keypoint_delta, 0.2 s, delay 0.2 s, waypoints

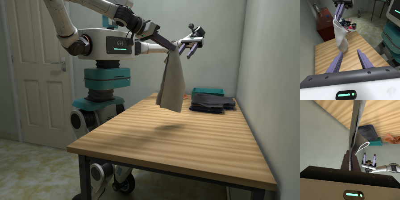R 99 -34 944, 81 44 39, -46 8 88, 6. L 190 3 1174, -48 57 -66, -81 0 59, 60. Base. Camera 1120, 0 22 98, 100 -2 0

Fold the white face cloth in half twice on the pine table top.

R514500495502499498498501506 L500504500509499484515493492 B500500500
